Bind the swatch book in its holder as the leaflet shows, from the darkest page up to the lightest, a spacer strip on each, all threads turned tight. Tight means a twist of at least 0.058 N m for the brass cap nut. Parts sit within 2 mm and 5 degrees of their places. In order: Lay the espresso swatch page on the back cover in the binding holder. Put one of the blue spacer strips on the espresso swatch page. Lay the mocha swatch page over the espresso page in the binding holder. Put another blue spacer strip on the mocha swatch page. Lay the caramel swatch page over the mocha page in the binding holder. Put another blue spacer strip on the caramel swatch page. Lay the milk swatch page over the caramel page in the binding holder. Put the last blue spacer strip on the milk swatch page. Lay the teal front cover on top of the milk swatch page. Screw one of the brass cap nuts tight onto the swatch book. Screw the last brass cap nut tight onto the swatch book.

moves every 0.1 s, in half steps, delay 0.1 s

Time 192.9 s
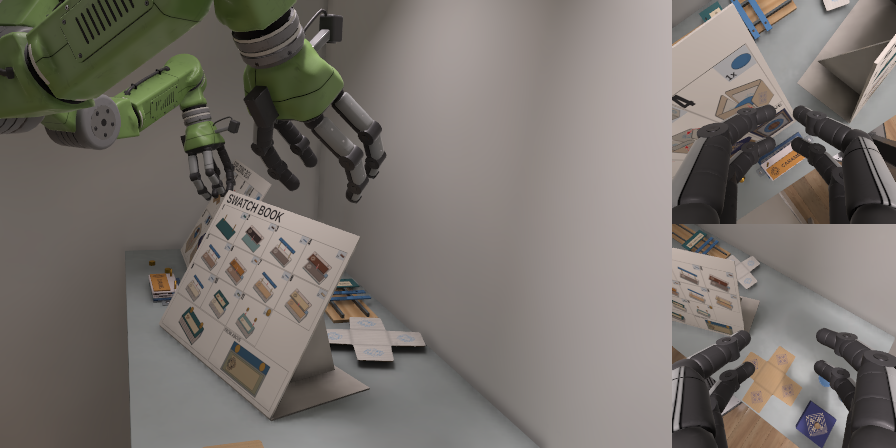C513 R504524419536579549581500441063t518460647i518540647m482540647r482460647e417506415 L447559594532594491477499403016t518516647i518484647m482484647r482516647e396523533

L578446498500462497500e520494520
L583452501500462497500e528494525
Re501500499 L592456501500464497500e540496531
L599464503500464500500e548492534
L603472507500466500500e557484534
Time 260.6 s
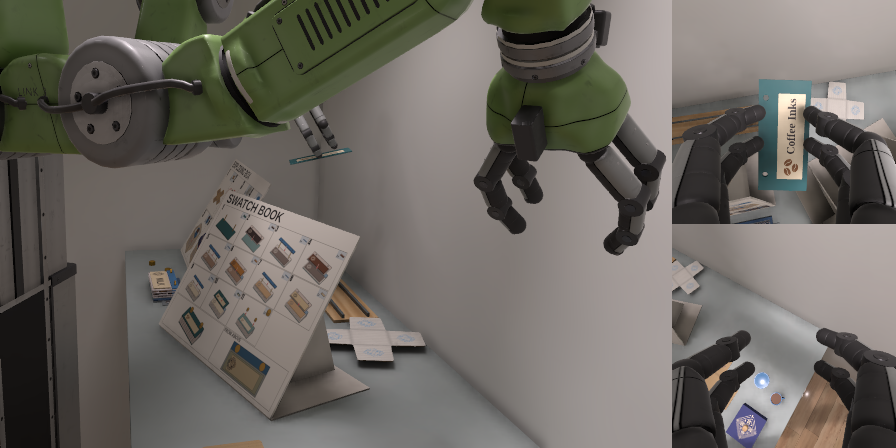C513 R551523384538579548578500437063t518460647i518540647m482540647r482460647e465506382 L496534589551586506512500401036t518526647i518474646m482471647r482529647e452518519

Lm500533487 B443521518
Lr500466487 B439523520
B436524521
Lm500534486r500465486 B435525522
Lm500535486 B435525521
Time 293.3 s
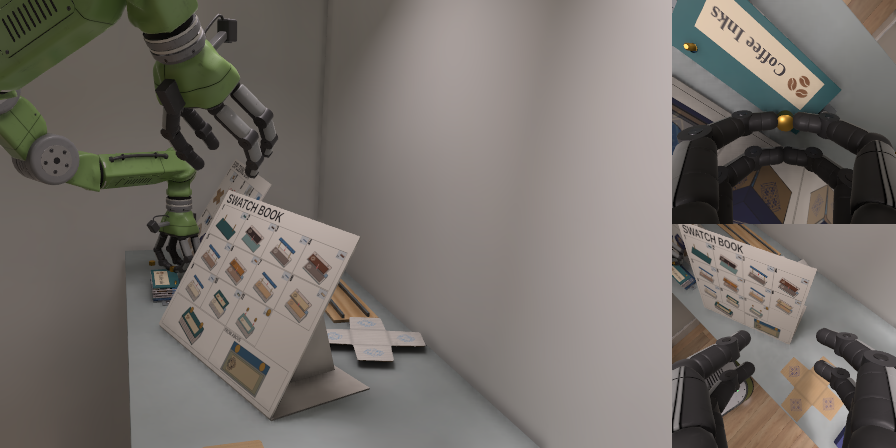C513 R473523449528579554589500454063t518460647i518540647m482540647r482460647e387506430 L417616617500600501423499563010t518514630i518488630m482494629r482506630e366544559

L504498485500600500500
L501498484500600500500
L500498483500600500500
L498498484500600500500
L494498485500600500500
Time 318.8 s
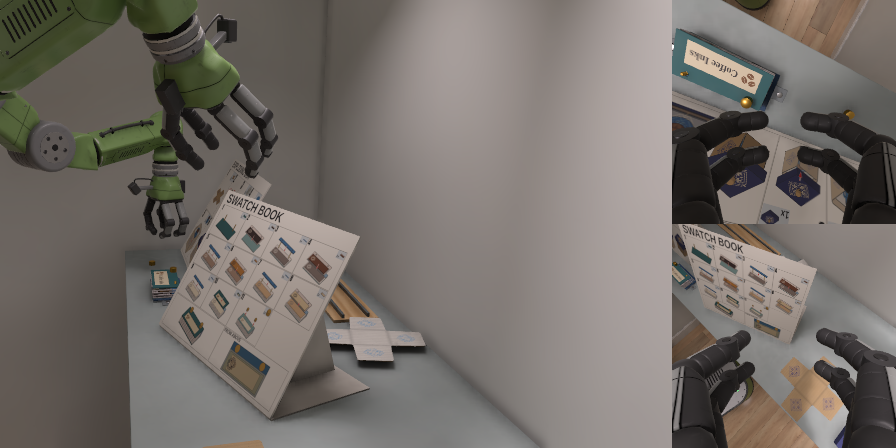C513 R473523449528579554589500454063t518460647i518540647m482540647r482460647e387506430 L406597626500600500429500570027t519521631i518479631m482478630r482521631e363538562

L471496536500424500500
L471498536501424502500
L472500533503424500500
L472502533502426499500e497496520
L472506533500426500500e498496521
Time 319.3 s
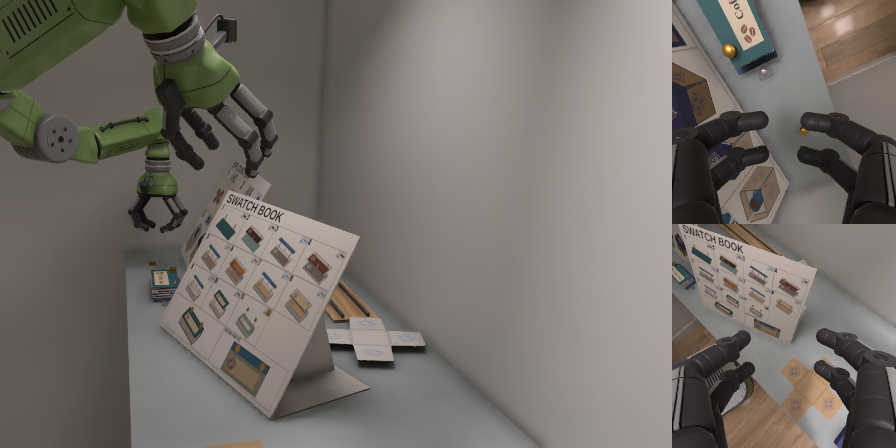C513 R473523449528579554589500454063t518460647i518540647m482540647r482460647e387506430 L399597635500600500400500506027t519521631i518479631m482478630r482521631e362535567

L472508533500424500500e499492523
L474508532501424502500e498490521
L475514530501426502500e498492521
L476518528502426499500e498494521
L477520526502426499500e497494520
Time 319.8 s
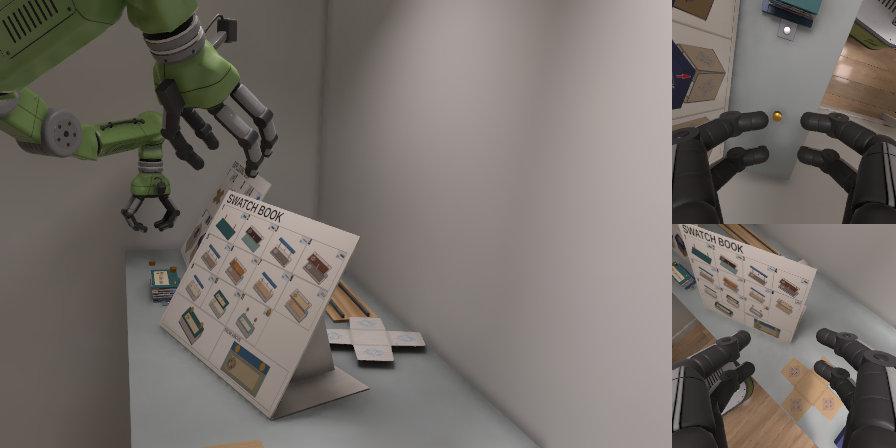C513 R473524449528579554589500454063t518460647i518540647m482540647r482460647e387506430 L391600645499600499424499435027t519521631i518479631m482478630r482521631e362533575

L478524524502424499500e498494521
L481530519501424502500e499496518
L486534515501428502500e502498516
L493540507502446499500
L497538502502466499500
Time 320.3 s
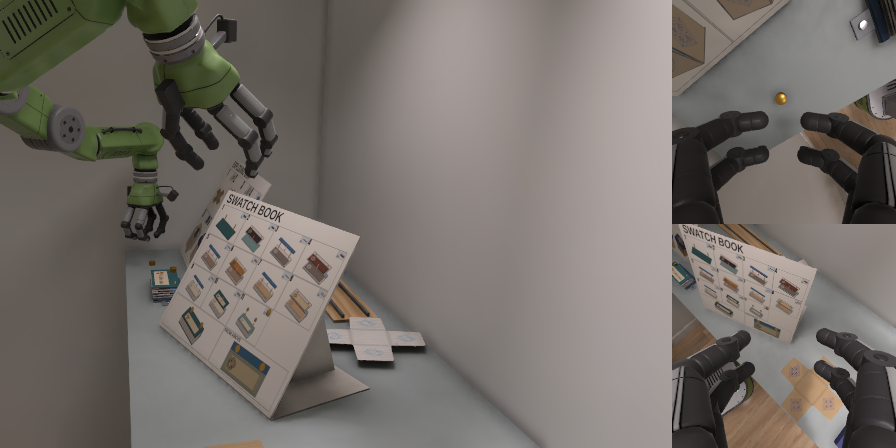C513 R473523449528579554589500454063t518460647i518540647m482540647r482460647e388507430 L387608651500600499477499403027t519521631i518479631m482478630r482521631e361531580

L498522497502484499500
hold
hold
L499496498
hold
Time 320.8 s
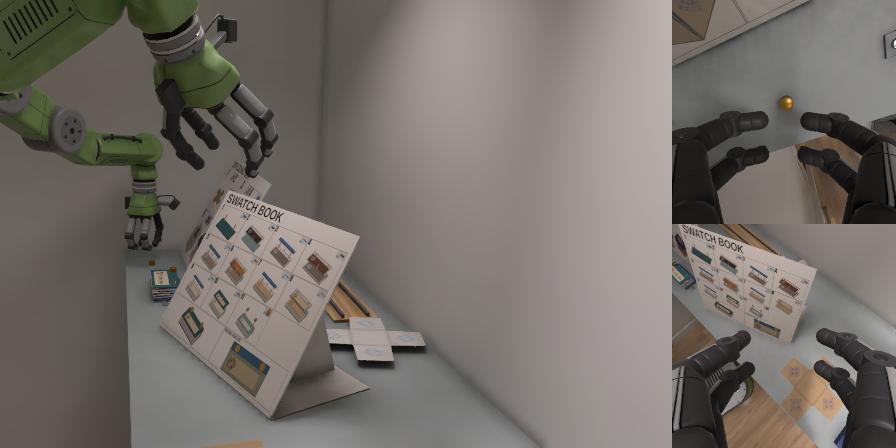C513 R473523449528579554589500454063t518460647i518540647m482540647r482460647e388507430 L387613651500600500493500400027t519521631i518479631m482478630r482521631e361532580

hold
hold
L499496498
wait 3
L499526496
L498552494501500502500
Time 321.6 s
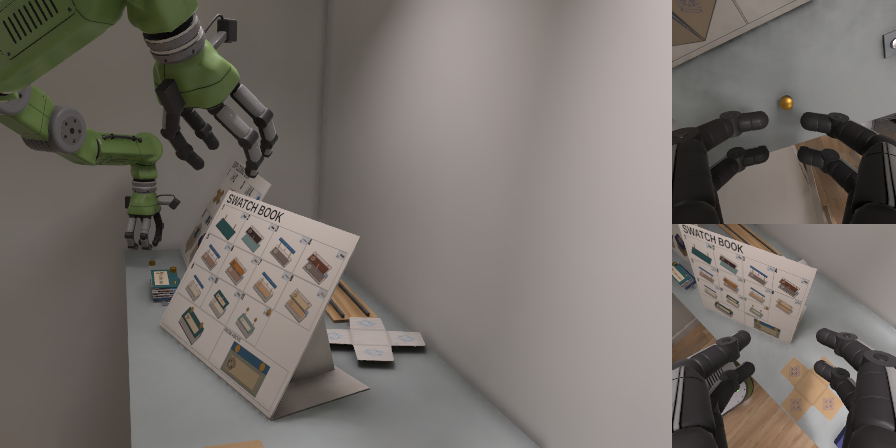C513 R473523449528579554589500454063t518460647i518540647m482540647r482460647e388507430 L387613651500600500493500400027t519521631i518479631m482478630r482521631e361532580

L498554494
L499538498
L499520498
L498506497
hold
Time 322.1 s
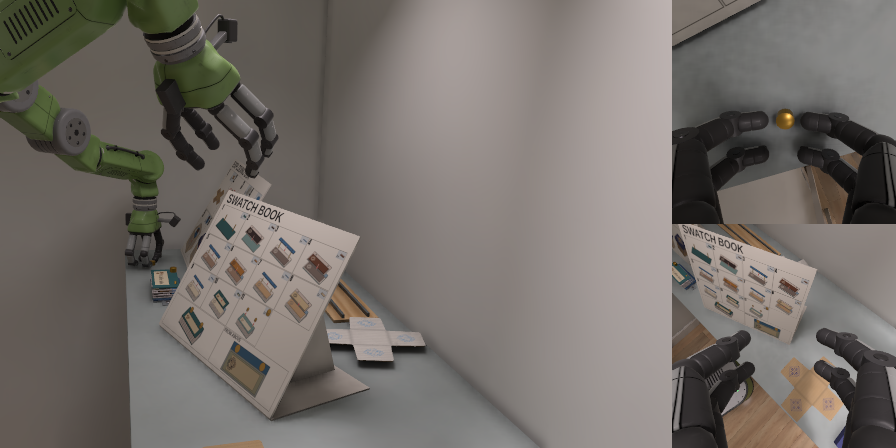C513 R473523449528579554589500454063t518460647i518540647m482540647r482460647e388507430 L387624650499600500493500400027t519521631i518479630m482478630r482521631e362533583

hold
L499498498t500497500i500503500m500503500r500497500
Lt500495500i500505500m500505500r500495500
hold
Lt500497500i500505500m500505500r500495500
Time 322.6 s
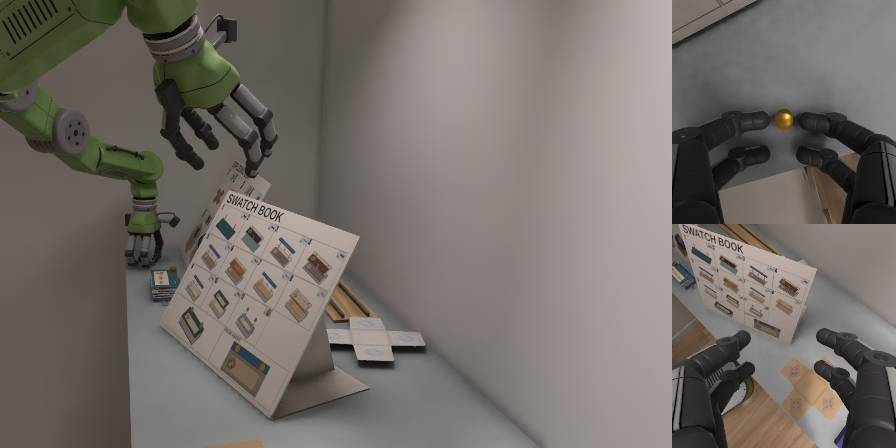C513 R473523449528579554589500454063t518460647i518540647m482540647r482460647e388507430 L387624650500600500493500400022t519519630i518481630m482481630r482519630e362533582

Lt500498500i500505500m500505500r500495500
Lt500498500i500505500m500505500r500495500
Lt500497500i500505500m500505500r500495500
Lt500502500i500499500m500505500r500495500
Lm500505500r500495500
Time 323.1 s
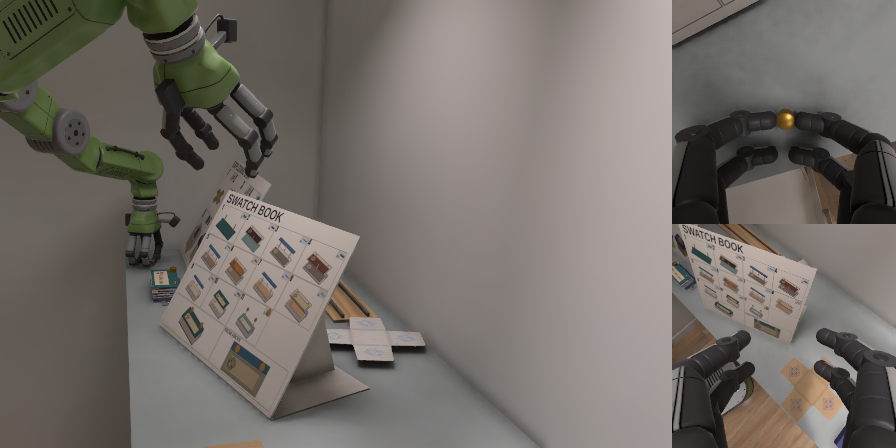C513 R473523449528579554589500454063t518460647i518540647m482540647r482460647e388507430 L387624650500600500493500400013t519515631i518486631m482488630r482512630e362533582

Lm500505500r500495500
Lm500505500r500495500
Lt500497499i500502499m500501499r500499499
Lt500494498i500506497m500504497r500496497
Li500507498m500505497r500495497
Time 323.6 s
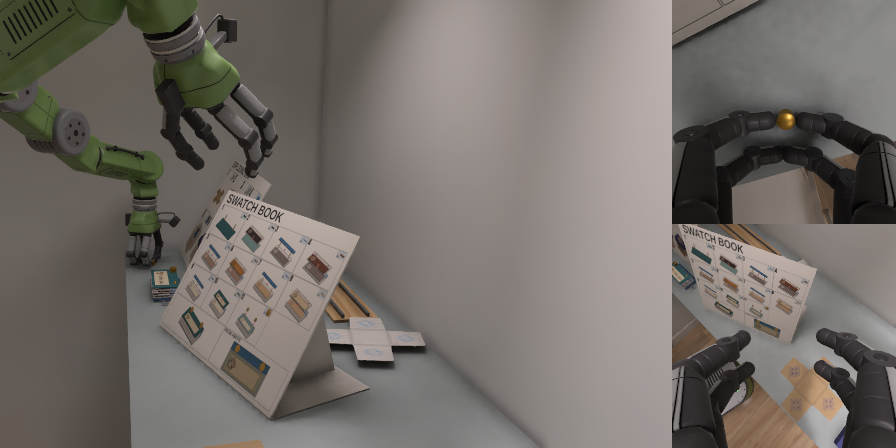C513 R473523449528579554589500454063t518460647i518540647m482540647r482460647e388507430 L387624650500600500493500400013t519515630i518486630m482493630r482506630e362533582

Li500506498
Li500506498
Lt500496499
hold
hold
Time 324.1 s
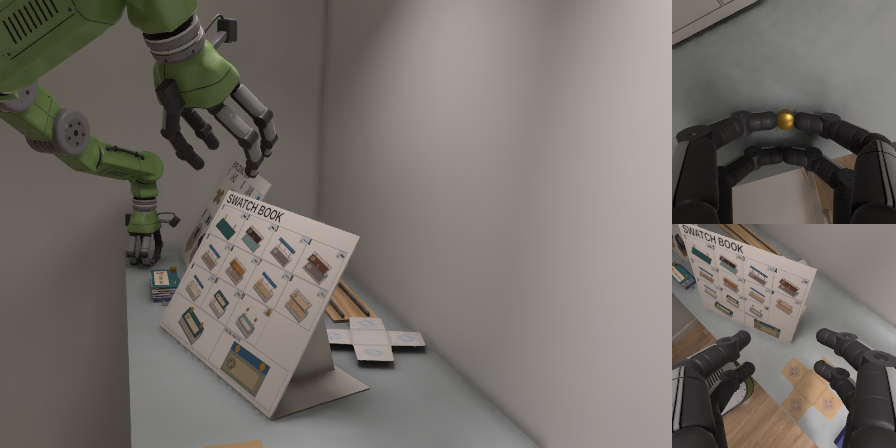C513 R473523449528579554589500454063t518460647i518540647m482540647r482460647e388507430 L387624650500600500493500400012t519514630i518487630m482494630r482506630e362533582

L499494498
L499486498
L500468497500496500500
L501452492500490500500
L510434476500478500500
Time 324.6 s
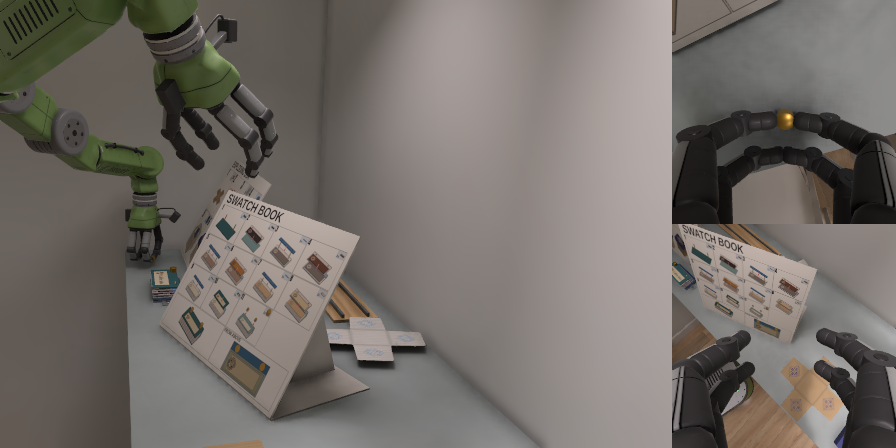C513 R473523449528579554589500454063t518460647i518540647m482540647r482460647e388507430 L387620650500600500495500400012t519514631i518487630m482494630r482506630e362533581

L519422454500468500500
L529426434500464500500
L534440421497462500500
L538454413497460500500e495502439
L543464409497462500500e494504438
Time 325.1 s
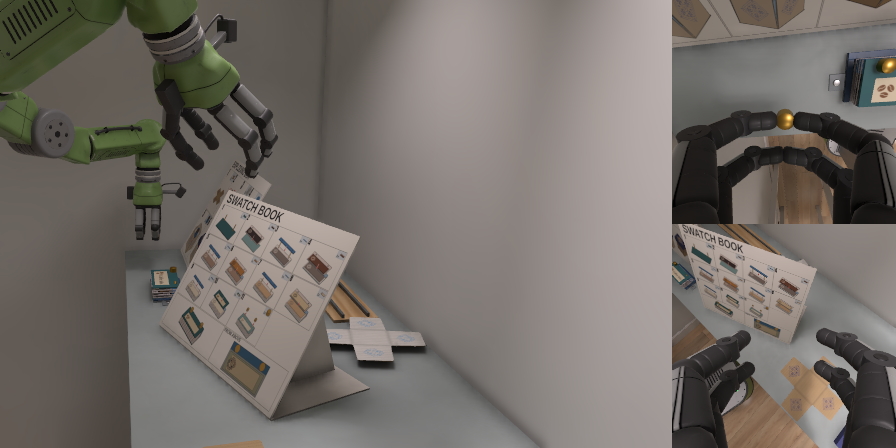C513 R473523448528579554589500454063t518460647i518540647m482540647r482460647e388507430 L395601633500600501528501404012t519514631i518487630m482494630r482506630e360533564

L543474407497462500500
L544480404497462500500
L543488402498462501500
L544494404499462498500
L544504404499462498500
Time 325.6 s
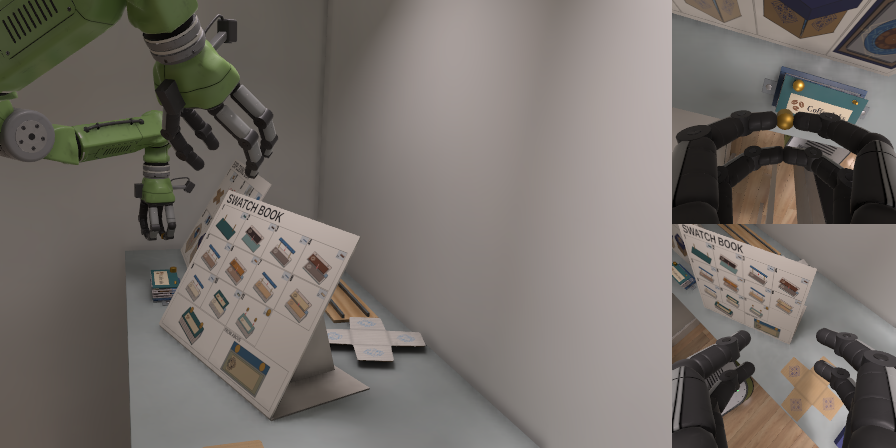C513 R473524449528579554589500454063t518460647i518540647m482540647r482460647e387506430 L406596610499600501557501418012t519514631i518487630m482494630r482506630e358533551

L544514404497460500500
L541530411497462500500
L535546423499464498500
L521556450499472498500
L508554477499484498500
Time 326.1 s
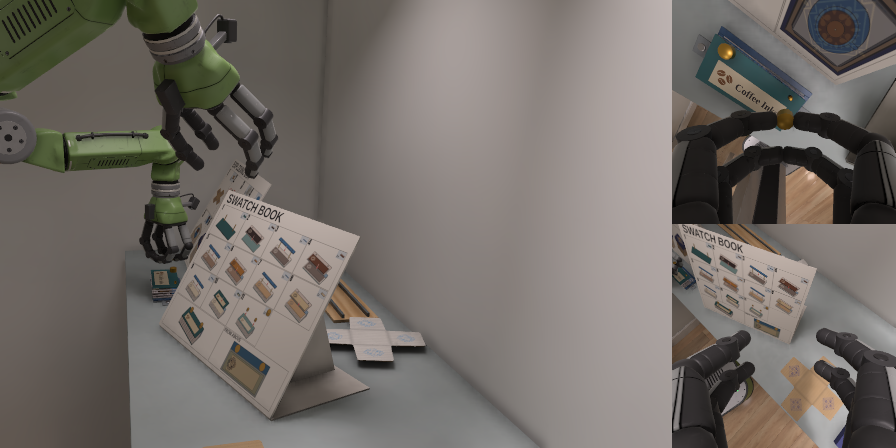C513 R473524448528579554589500454063t518460647i518540647m482540647r482460647e387506430 L417606587499600501582501443012t519514631i518487630m482494630r482506630e355533542

L501534494499492498500
L499512498
hold
hold
L500510507
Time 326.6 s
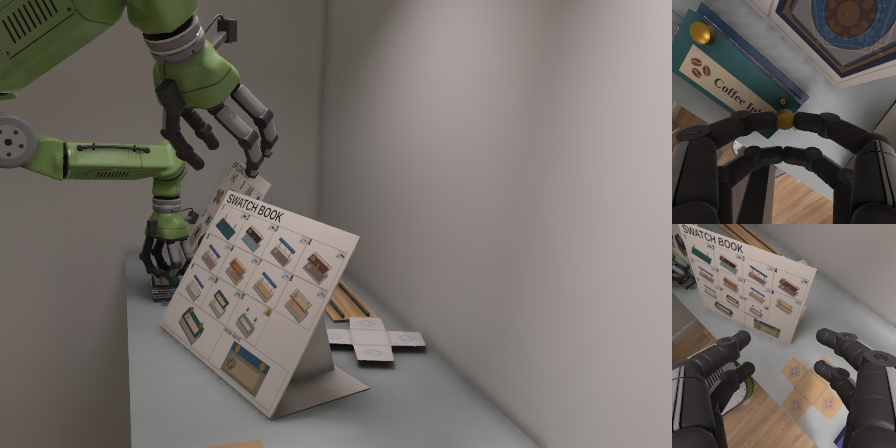C513 R473523449528579554589500454063t518460647i518540647m482540647r482460647e387506430 L418610586500600500584500446012t519514631i518487630m482494630r482506630e355534543

L504520512
L503520510
L501516504
L498512501
L499508498
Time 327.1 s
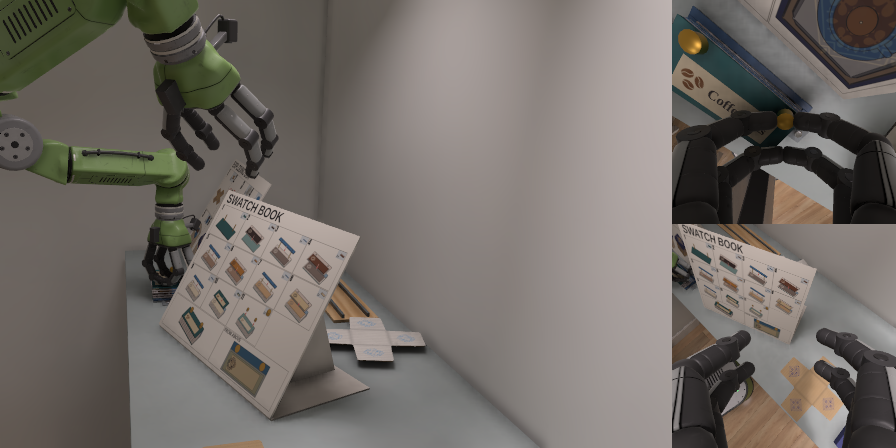C513 R473524449528579554589500454063t518460647i518540647m482540647r482460647e387506430 L418615588500600500584500446012t519514631i518487630m482494630r482506630e357535544

L496506498
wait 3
Lt500497498i500504499m500503499r500497499
Lt500498498i500503499m500502499r500498499
hold
hold
L494500502500524500500t500497498i500504498m500503498r500497498
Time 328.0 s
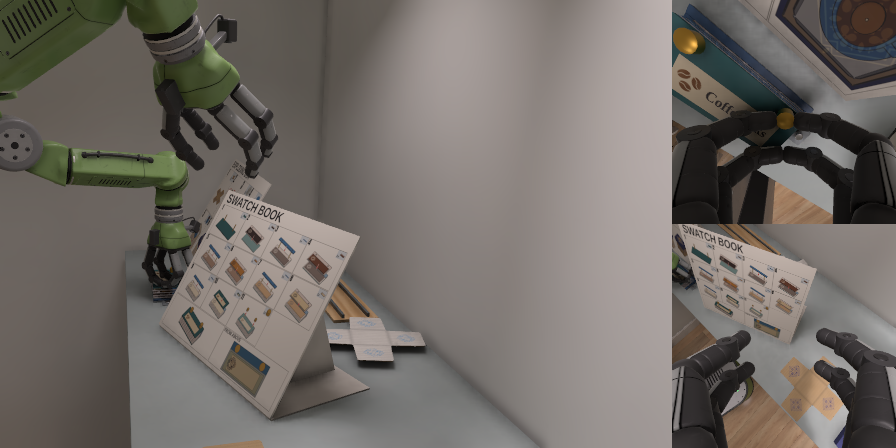C513 R473523448528579554589500454063t518460647i518540647m482540647r482460647e387506430 L418616588500600500584500446012t519515630i518487631m482493630r482506630e357536544

L491500504500550500500
L490500507502572499500t500496498i500505498m500504497r500496497
L491500511502586499500i500505498m500505497r500495497e497512500
Re503500500 L492498513500592500500t500495498i500507498m500506497r500494497e501514504
L493498515500592500500i500508497m500506497r500494497
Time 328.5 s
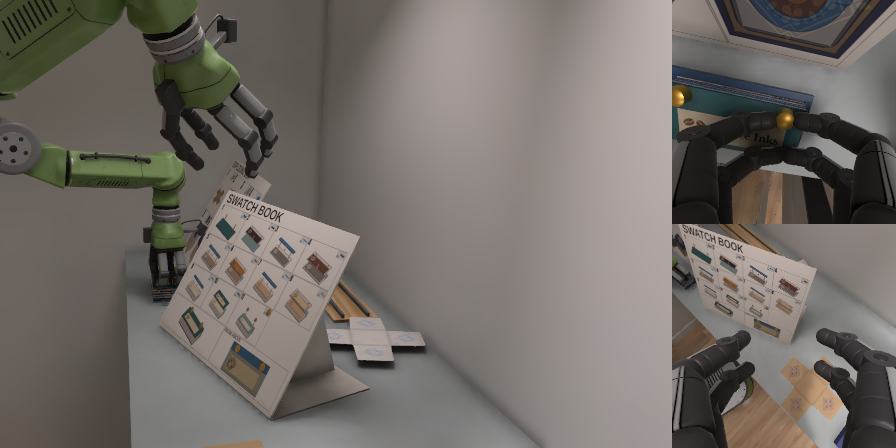C513 R473524448528579554589500455063t518460647i518540647m482540647r482460647e387507430 L416616590500600500541500409011t519514630i518487630m482494630r482506630e356537544

L497498517500594500500t500495497i500509496m500507496r500493496
L502498516500594500500t500494496i500509495m500508495r500492495
L503498515500594500500
L506498515500594500500
L509498513500594500500t500494497
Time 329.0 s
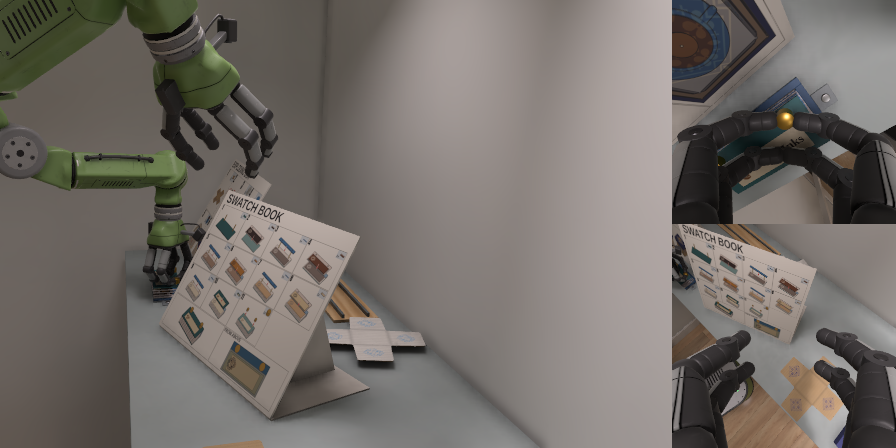C513 R473523449528579554589500454063t518460647i518540647m482540647r482460647e387506430 L417616594500600500456500410010t519514630i518488630m482494630r482505630e358539546

L510498510502592499500
L511498509502594499500
L514498505500594500500
L514498502500594500500
L513498501500590500500
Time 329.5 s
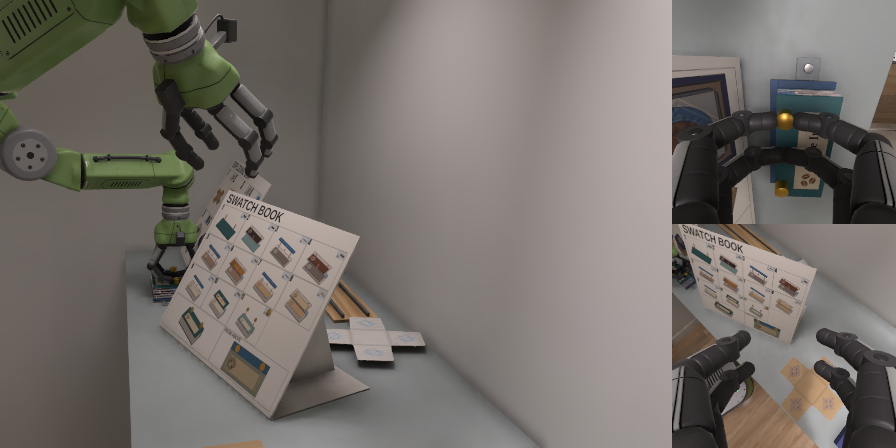C513 R473523448528579554589500454063t518460647i518540647m482540647r482460647e387506430 L420616597500600500403500475010t519514630i518488630m482494630r482505630e361541548

L512498499500578500500
L509498496500562500500t500496498i500507497m500506497r500494497
L504498495502534499500t500498499i500502499m500502499r500498499
L500498497502512499500t500501500i500499500m500499500r500501500
L497498500500502500500t500501500
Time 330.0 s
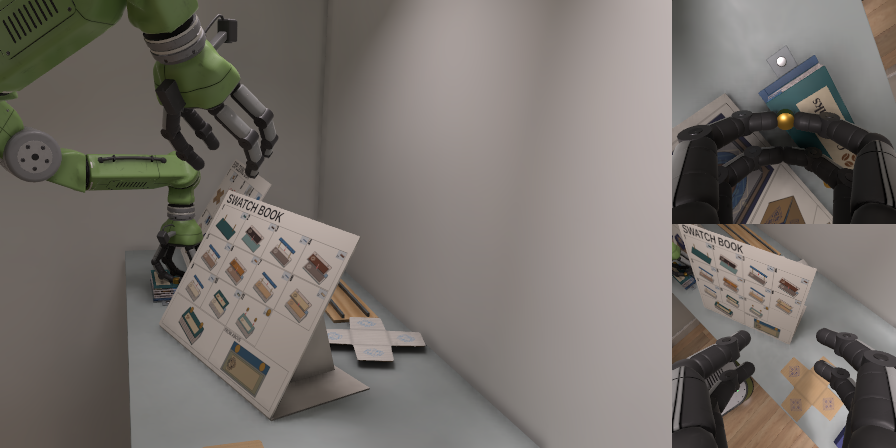C513 R473523449528579554589500454063t518460647i518540647m482540647r482460647e387506430 L423616597500600500404500529011t519514630i518487630m482493630r482506630e363541549

Lt500502500i500498500m500498500r500502500
Lt500502500i500498500m500498500r500502500
L499498498t500505500i500495500m500493500r500507500
Lt500507500i500492500m500488500r500513500
Lt500504500i500494500m500489500r500512500
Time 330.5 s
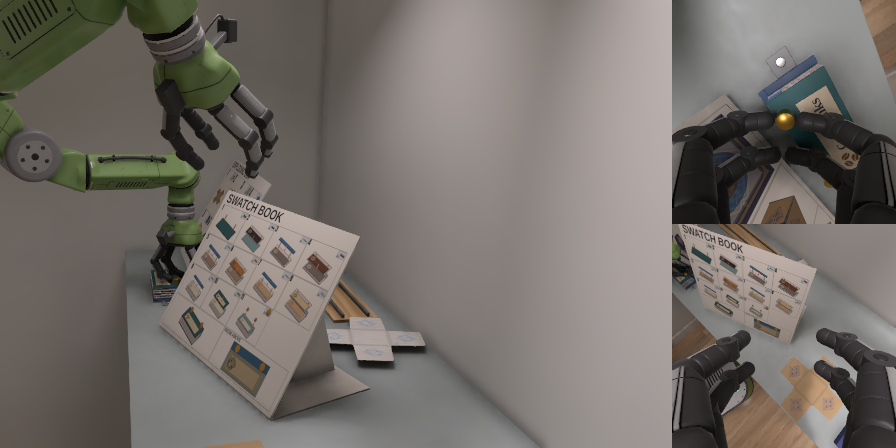C513 R473524448528579554589500454063t518460647i518540647m482540647r482460647e387506430 L423616597500600500404500529020t519519630i518483631m482488630r482511630e363541549

Li500497500
hold
hold
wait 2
L494498499500474500500
L488496501500444500500
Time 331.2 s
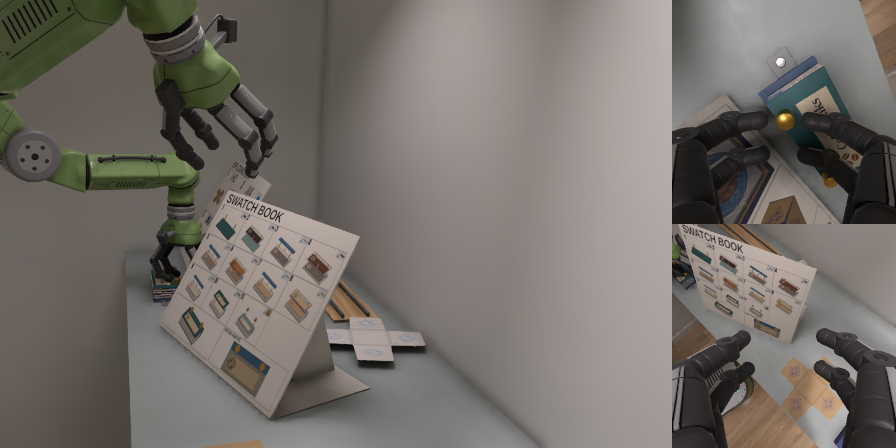C513 R473524448528579554589500454063t518460647i518540647m482540647r482460647e387506430 L423616597500600500404500529027t519522630i518478631m482479630r482521630e363541549

L484494502500420500500
L482494499500404500500
L482496496500396500500e487500492
L483498493500394500500e487500489
L485498489499394498500e487500489
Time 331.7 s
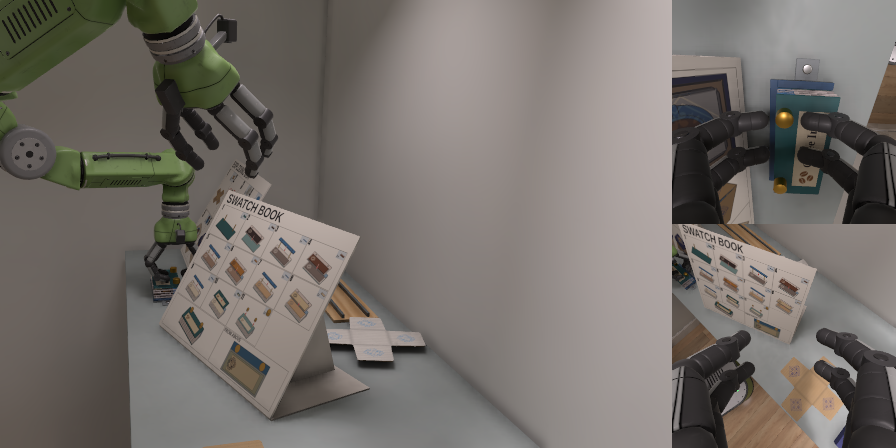C513 R473523448528579554589500454063t518460647i518540647m482540647r482460647e387507430 L419615596500600500410500457027t519522630i518478631m482479630r482521630e360540548

L488498487499394498500
L490498483500394500500
L494498482500394500500
L497500482500394500500
L500500483500394500500
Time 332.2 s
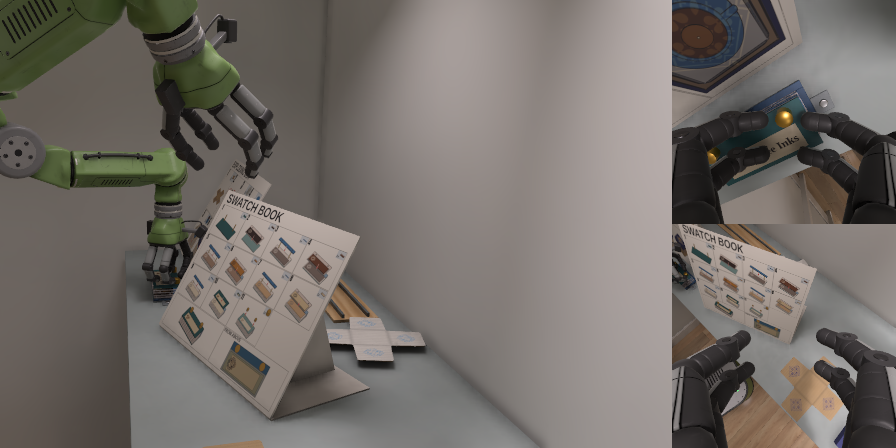C513 R473524448528579554589500454063t518460647i518540647m482540647r482460647e387506430 L417615593500600500486500401027t519522630i518478631m482479630r482521630e357539545

L503500483500394500500
L504502485499396498500
L511500487499394498500
L512502489500396500500
L510502493500412500500
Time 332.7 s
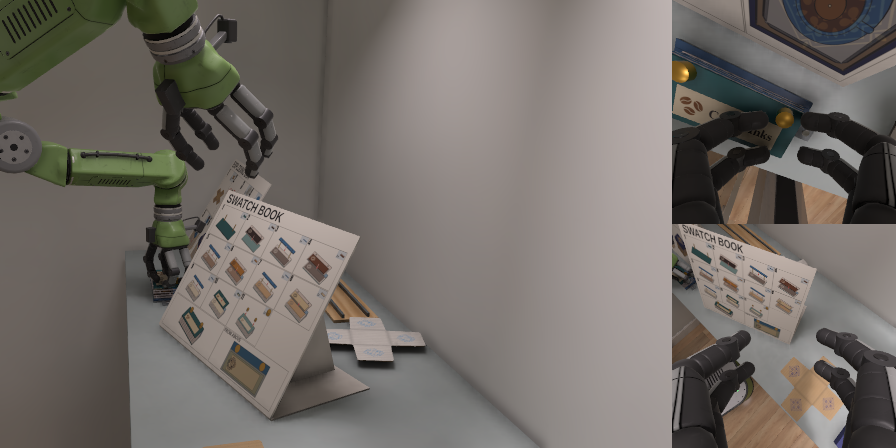C513 R473523448528579554589500454063t518460647i518540647m482540647r482460647e387506430 L418615589501600500575500434027t519522630i518478631m482479630r482521630e357536544

L508502497500432500500t500496500i500503500m500502500r500498500
L504500499499462498500t500494500i500505500m500504500r500496500
Li500505500m500504500r500496500
L499498498500498500500t500497500i500505500m500504501r500496501
Lt500498500i500505499m500504500r500496500
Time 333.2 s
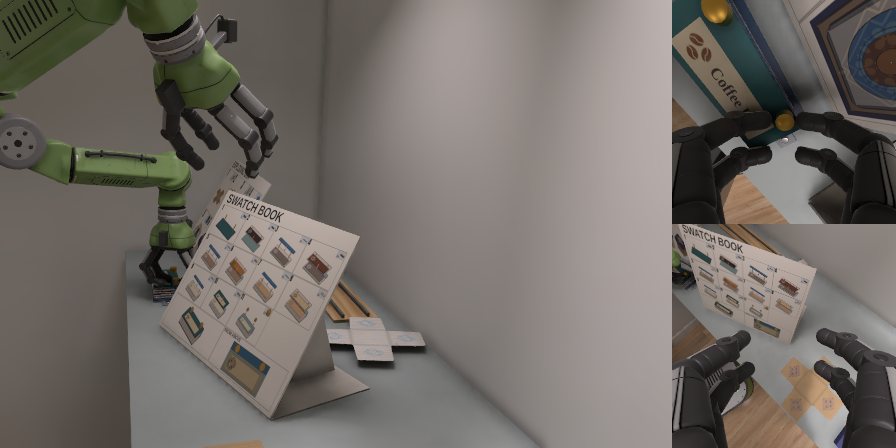C513 R473524448528579554589500454063t518460647i518540647m482540647r482460647e387506430 L420616588501600500598499479018t519516630i518482631m482482630r482518630e358535545

Lt500498500i500505500m500505500r500495500
Lt500497500i500502500m500505500r500495500
Lt500502500i500499500m500505500r500495500
Li500499499m500505500r500495500
Lm500505500r500495500
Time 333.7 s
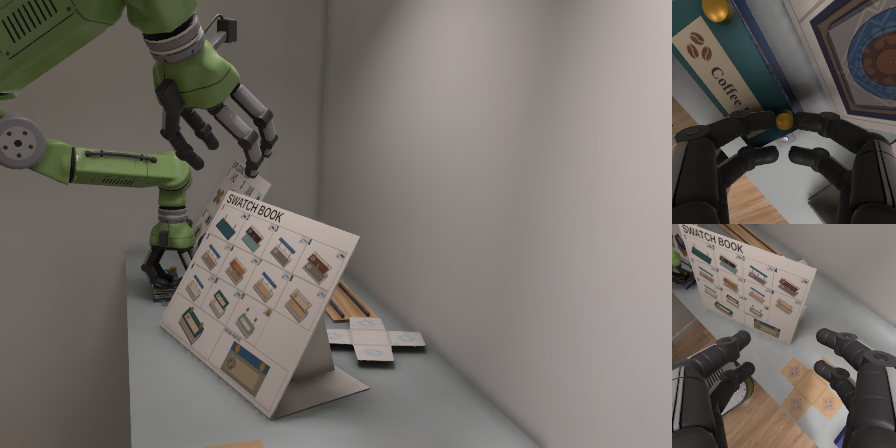C513 R473524448528579554589500454063t518460647i518540647m482540647r482460647e387506430 L420616588500600500598500479014t519515631i518485631m482489631r482511631e358535545

Lm500505500r500495500
Lt500499500m500502500r500498500
Lt500495499i500505498m500503498r500497498
Lt500493497i500509496m500506495r500494495
Lt500492496i500511495m500509494r500491494
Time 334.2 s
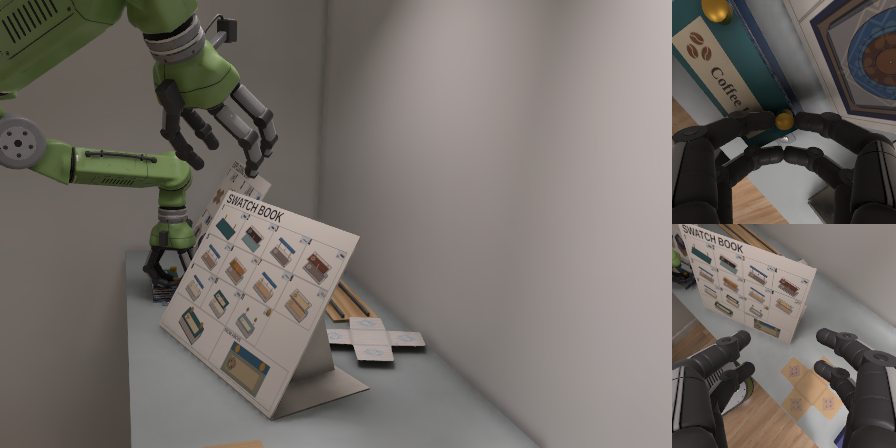C513 R473523448528579554589500454063t518460647i518540647m482540647r482460647e387506430 L420616588500600500598500479013t519514630i518486630m482493630r482507630e358535545

Lt500494497
Lt500494497m500508496r500492496
hold
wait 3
L498496501
hold
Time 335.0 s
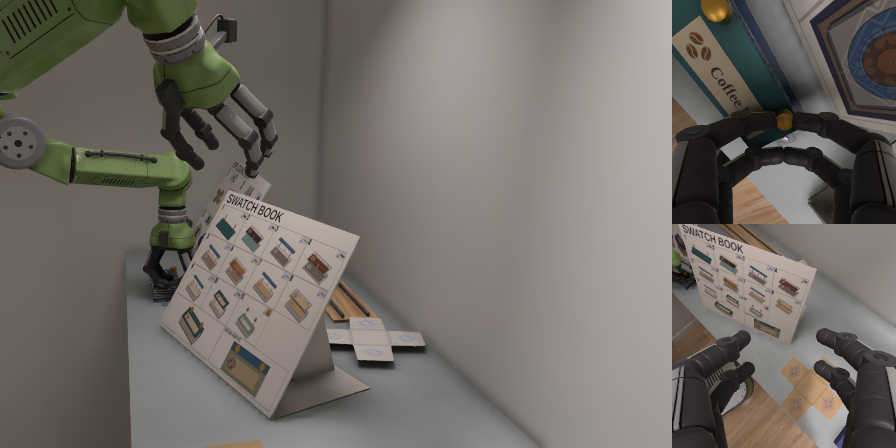C513 R473523449528579554589500454063t518460647i518540647m482540647r482460647e387506430 L420616588500600500598500479010t519513630i518487630m482494629r482506630e358535545

hold
hold
L496498501500524500500
L491498501500550500500
L488498504500572500500
Re502498499 L486498505500586500500e492514496
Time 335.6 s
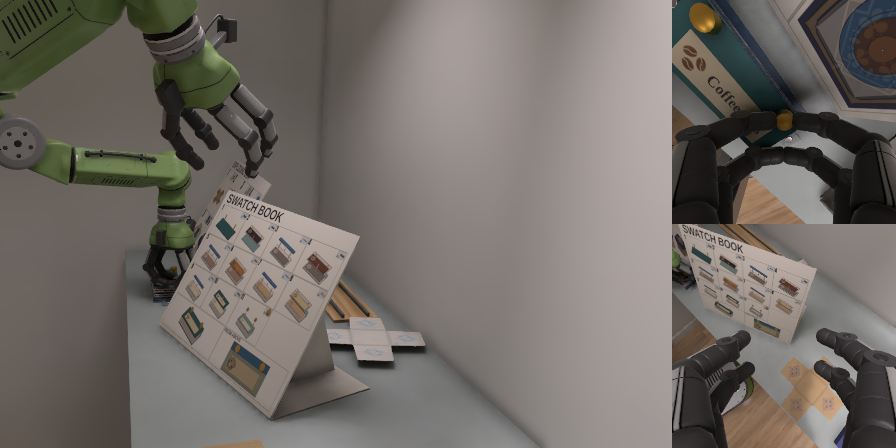C513 R473523448528579554589500454063t518460647i518540647m482540647r482460647e387506430 L420616588500600500593500462010t519513630i518487630m482494629r482506630e358535545

L487498509500592500500
L488498511502594499500
L492498513502594499500
L493498515500594500500
L496498515500594500500
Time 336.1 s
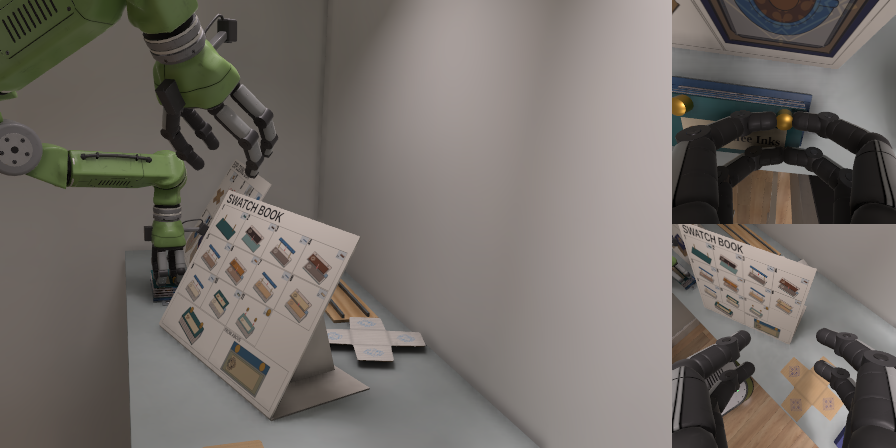C513 R473523449528579554589500454063t518460647i518540647m482540647r482460647e387506430 L417616591500600500534500406010t519513630i518487630m482494630r482506630e356538544

L501498514500596500500
L503498515502596499500
L505498514502594499500
L507498512500594500500
L508498511500594500500
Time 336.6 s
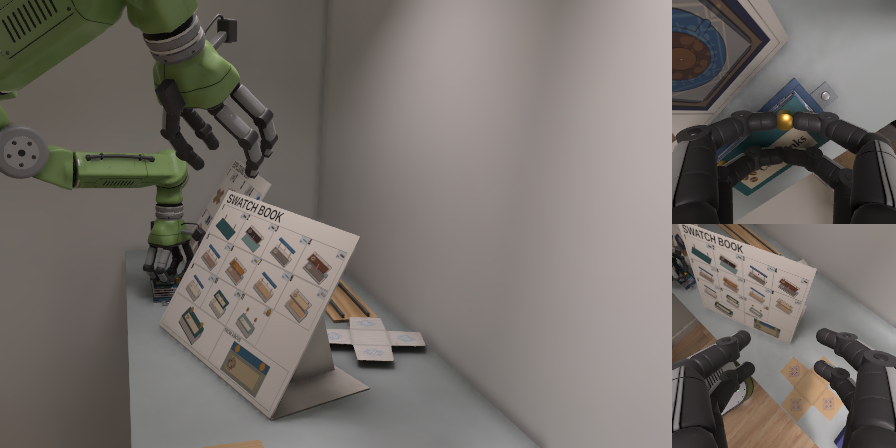C513 R473523449528579554589500454063t518460647i518540647m482540647r482460647e387506430 L418616595500600500442500419010t519513630i518487630m482494630r482506630e359540547

L511498509502594499500
L512498506502594499500
L512498503500594500500
L514496502500592500500
L512498499500578500500
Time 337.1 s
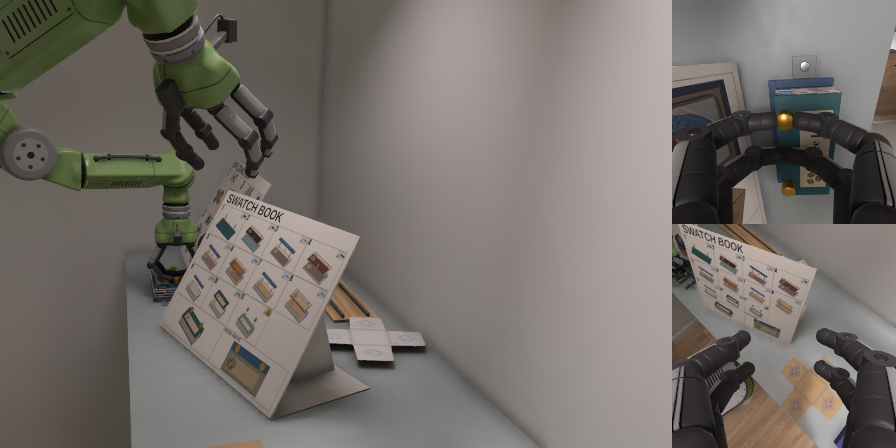C513 R473523449528579554589500454063t518460647i518540647m482540647r482460647e387506430 L421616597500600500401500484010t519513630i518487630m482494630r482506630e361540549

L509498496502562499500t500496498i500507497m500506497r500494497
L504498495500534500500t500499499i500502499m500502499r500498499
L500498497500512500500t500501500i500499500m500499500r500501500
Lt500501500
Lt500501500i500498500m500498500r500502500
